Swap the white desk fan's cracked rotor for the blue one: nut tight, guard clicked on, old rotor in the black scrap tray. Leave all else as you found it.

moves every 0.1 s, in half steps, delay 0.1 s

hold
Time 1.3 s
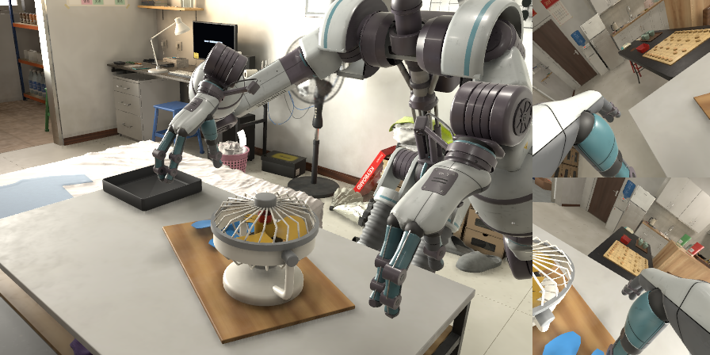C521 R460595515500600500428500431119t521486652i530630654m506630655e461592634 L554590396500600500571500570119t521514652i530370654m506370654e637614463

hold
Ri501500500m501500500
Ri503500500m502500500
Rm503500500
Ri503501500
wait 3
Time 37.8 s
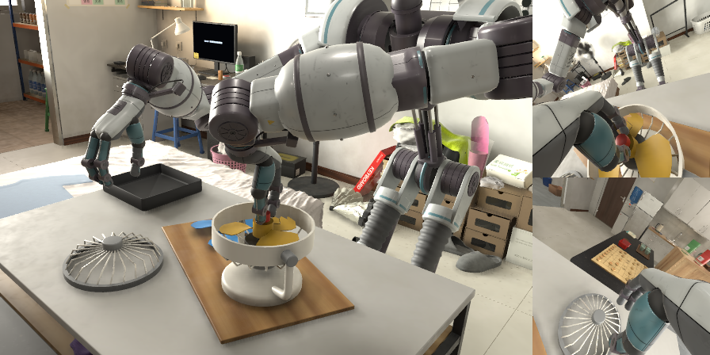C521 R421596504500600500436500423057t521519653i534596655m509596654e456586628 L501601471501600498498498400018t522462653i534425654m509424654e604517431

L500500500503390504500e604466482
L500500500503400504500e579446493
L500500500503416504500
L500500500501434503500
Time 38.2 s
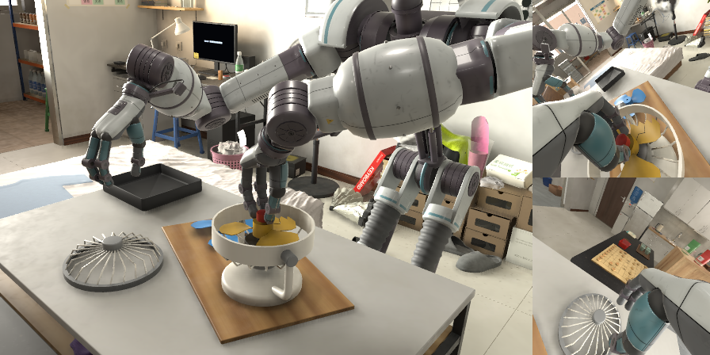C521 R421595504500600500436500423057t521519653i534596655m509596654e456585628 L501601471501600500567499426018t522462652i534425654m509424654e620508430

L500502500501444503500e510426515
L498502499499446502500
L499502497499450502500
L499502497499460502500e459390546
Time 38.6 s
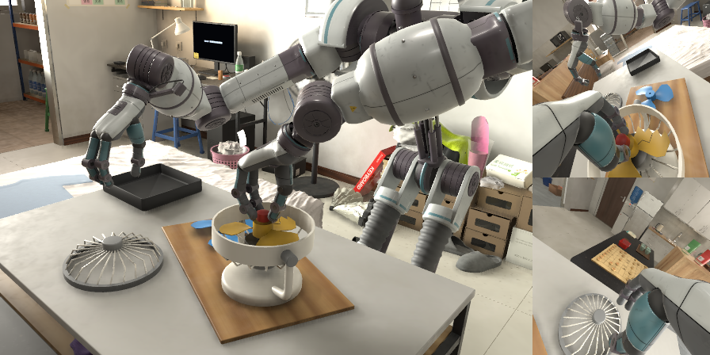C521 R421596504500600500436500423057t521519653i534596655m509596654e456586628 L501601471500600500589500454017t522462652i534425654m509424654e620495432

L499502497499470502500
L500502496498474499500e449410552
L500500496498476499500e467446535
L501502498498476499500
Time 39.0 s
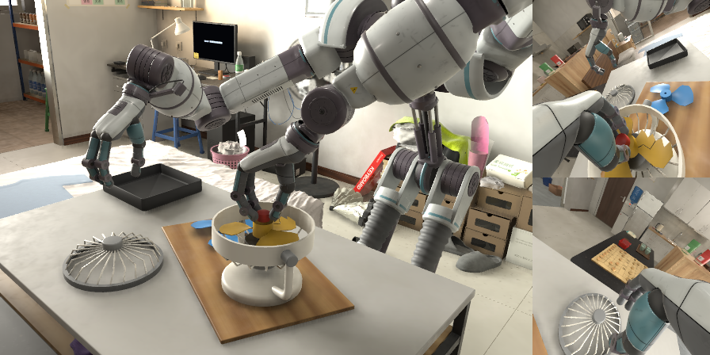C521 R421596504500600500436500423057t521519653i534596655m509596654e456586628 L501601471500600500597501476017t522462652i534424654m509424654e612475442

L501502498500476500500e522528480
L499502497500476500500e536560463
L499502497500476500500e541572459
L499502497500476500500
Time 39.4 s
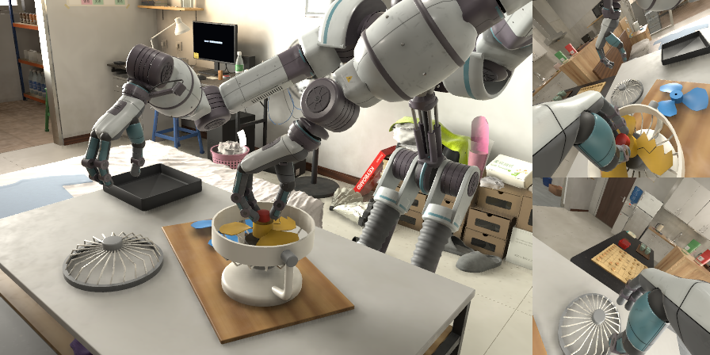C521 R421596504500600500436500423057t521519653i534596655m509596654e456586628 L501601471500600500600500495017t522462652i534424654m509424654e616481438

L499502497500474500500e530562471
L498502499500458500500e527582467
L499502497499436502500
L499500497499422502500
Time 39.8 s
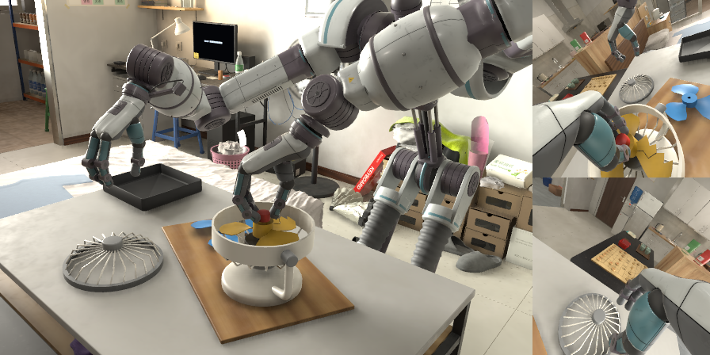C521 R421596504500600500436500423057t521519653i534596655m509596654e456586628 L501601471501600501598499519017t522462652i534424654m509424654e620495432

L499500497497408501500
L499502497498396499500e416516511
L499502497498386499500e388504525
L499500497498378499500e373504535
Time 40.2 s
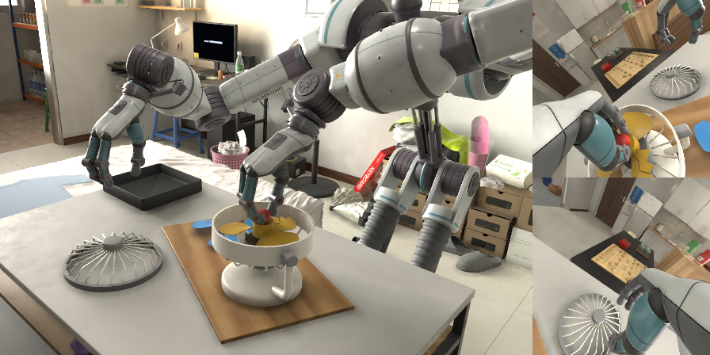C521 R421596504500600500436500423057t521519653i534596655m509596654e456586628 L501601471499600501565499576017t522462652i534424654m509425654e605499434

L499500497498374499500e373516540
L499502497497374496500e377510545
L501500498497374496500e394514544
L501500498497374496500e412514540
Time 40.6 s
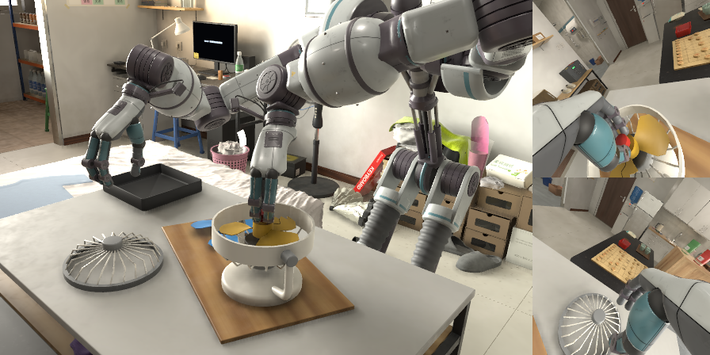C521 R421596504500600500436500423057t521519653i534596655m509596654e456585628 L501600471498600501484499599018t522463653i534425654m509425654e583502442

L502502501499400497500e431498538
L501500498500446496500
hold
hold
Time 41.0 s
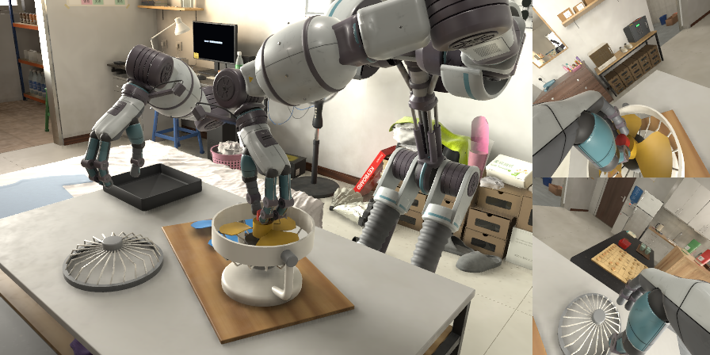C521 R421596504500600500436500423057t521519653i534596655m509596654e456586628 L501601471499600500434499575017t521463652i534425654m509425654e575502446

L503500499
Lt501488497i499506498m500505498
L503498499t499500500i500501500m500501500
L503496499t500501500i500499500m500499500
hold
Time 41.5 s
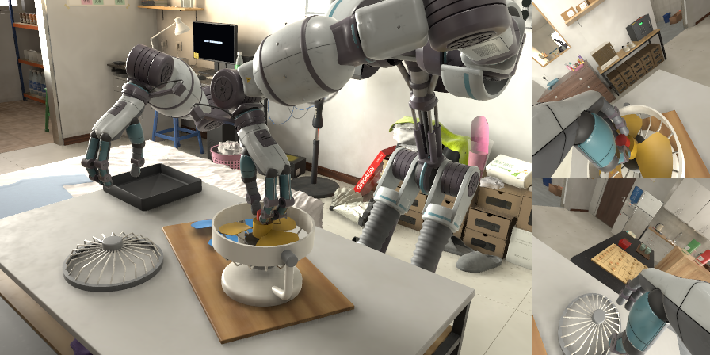C521 R421596504500600500436500423057t521519653i534596655m509596654e456586628 L501600471500600500433500575020t521465653i534425654m509424654e575502446

Lt500499500i500498500m500499500
Lt500499500m500498500
L500500500500524500500t500503499i500494500m500494500
L501500498500568500500t500504499i500493500m500493500e530470491
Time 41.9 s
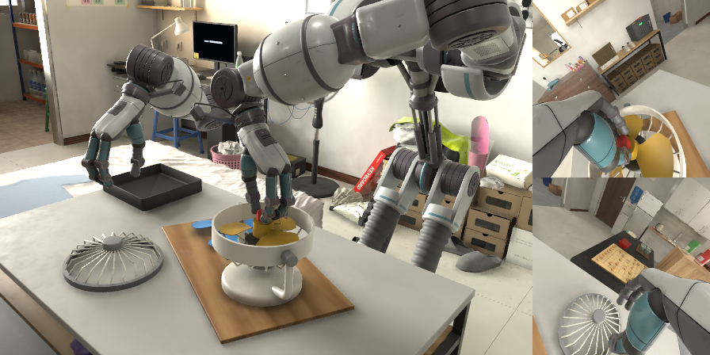C521 R421596504500600500436500423057t521519653i534596655m509596654e456586628 L501600471500600500434500575023t521466653i534423654m509423654e575501446

L503500499500602500500t500505500m500494500
L503498499500614500500t500502500e571460475
L502500501500616500500t500499501i499498500
L500498500502618501500e602478465
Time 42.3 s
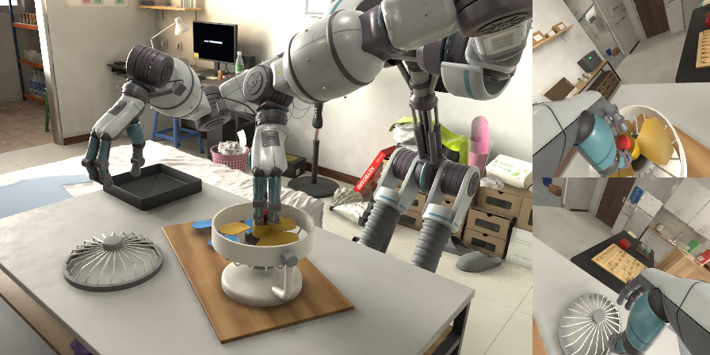C521 R421596504500600500436500423057t521519653i534596655m509596654e456586628 L501600470500600500497500600034t521470653i534416654m509416654e583496443

L502502501502618501500e615490461
L503498499502618501500e623494463
L503500499502614501500e618496469
L500498500504608502500
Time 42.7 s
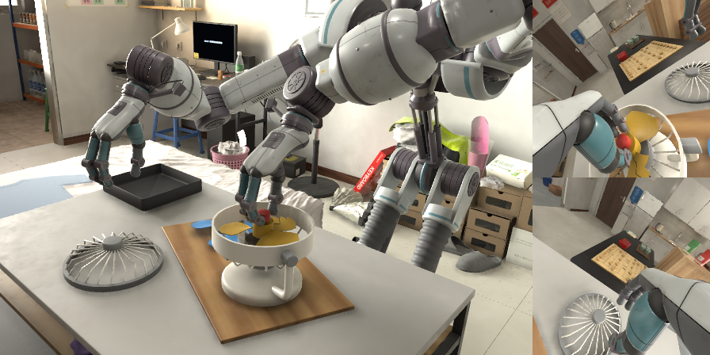C521 R421596504500600500436500423057t521519653i534596655m509596654e456586628 L501600470501600499577500564033t521469653i533415654m509416654e609492435

L500500500504598502500e574486490
L500500500504578502500
L498498499504558502500e518466508
L500500500504548502500
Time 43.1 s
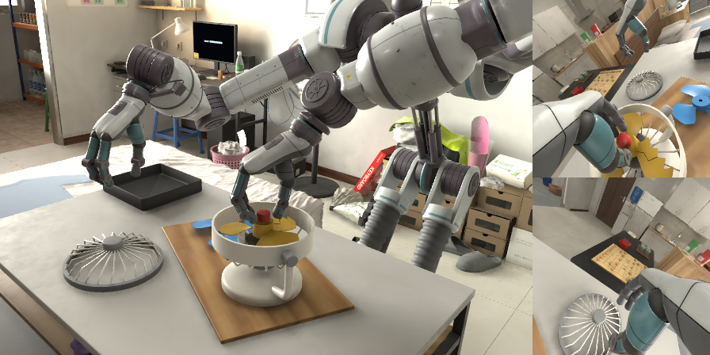C521 R421596504500600500436500423057t521519653i534596655m509596654e456586628 L502601471501600499599499512033t521469653i533415654m509416654e618488435

L500498500502548501500
L502500501502546501500
L496496498500538500500e480460521
L495498497500532500500
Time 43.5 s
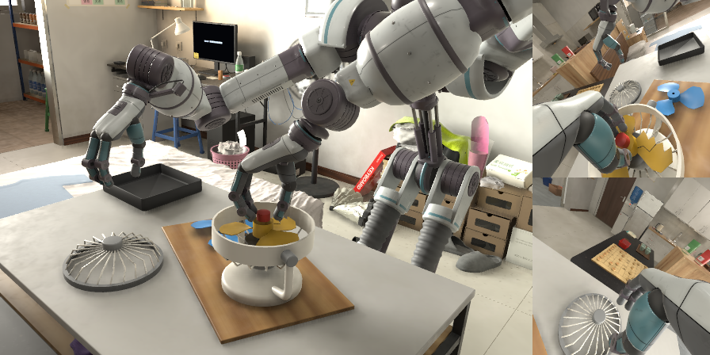C521 R421596504500600500436500423057t521519653i534596655m509596654e456586628 L501600471500600499598500481033t521469653i533415654m509416654e614478440

L498502499501530498500e531572464
L501502498502532501500
L503502499502532501500
L502500501502532501500
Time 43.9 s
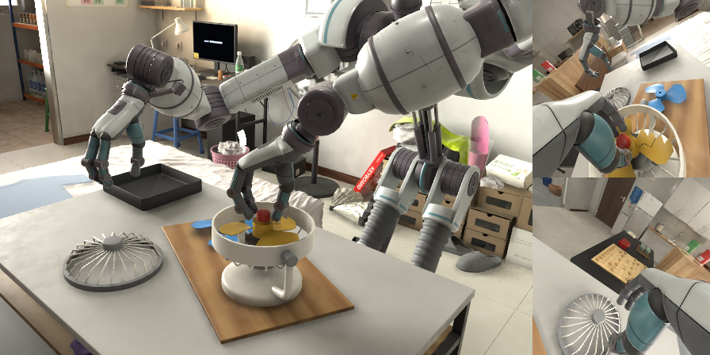C521 R421596504500600500436500423057t521519653i534596655m509596654e456586628 L501600470500600500592500460033t521469653i533415654m509416654e621493433

L498498504500532500500
L499500502500546500500
L499502502501562498500
L501502498503570499500e471578491
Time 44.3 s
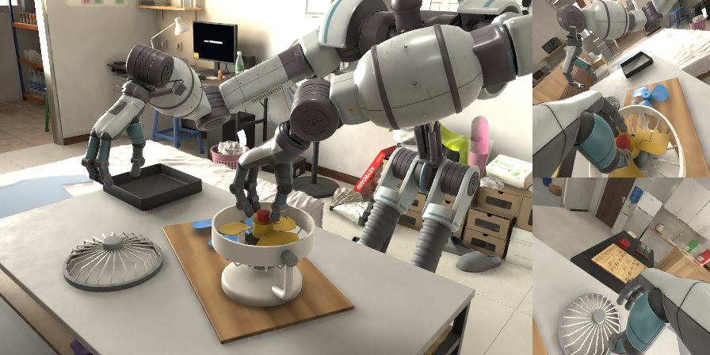C521 R421596504500600500436500423057t521519653i534596655m509596654e456586628 L501600471500600499575500433033t521469653i533415654m509416654e622509429

L498502499501582498500
L497502501500598500500e423548508
L496500503498610499500
L496500503499614497500e390522526
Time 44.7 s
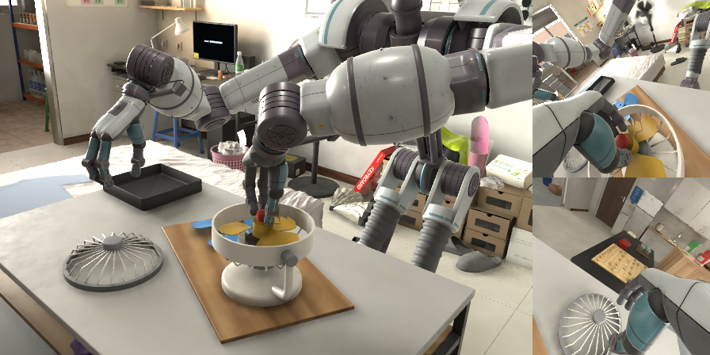C521 R421595504500600500436500423057t521519653i534596655m509596654e456585628 L501600470498600500519500402033t521469653i533415654m509416654e609520430

L498504504499616497500e379512534
L497500501497616496500
L500500500496616498500e392484543
L500500500495616497500e404468546
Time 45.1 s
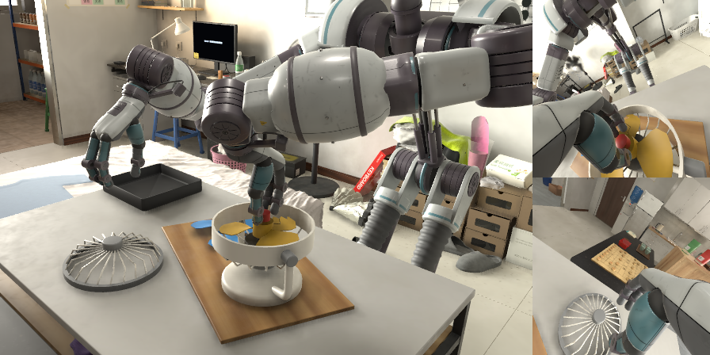C521 R421596504500600500436500423057t521519653i534596655m509596654e456586628 L501601471498600502442501419033t521469653i533415654m509416654e588521437

L500498500495588497500
L499502502496544495500
L499500497496512498500
hold
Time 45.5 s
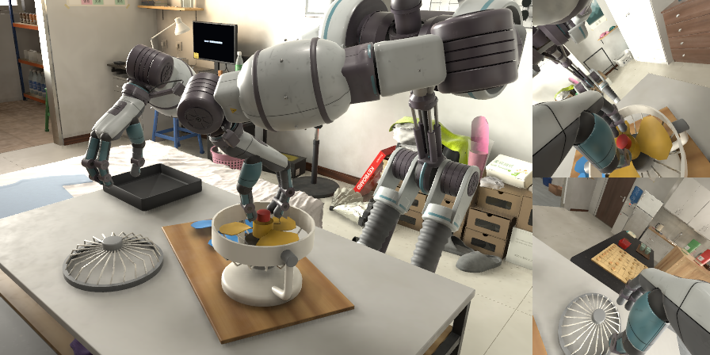C521 R421596504500600500436500423057t521519653i534596655m509596654e456586628 L501600471500600501415500448033t521469653i533415654m509416654e579519441

Lt500499500i500499500
Lt500495500i500502500m500503500
Lt500494500i500503500m500505500
hold
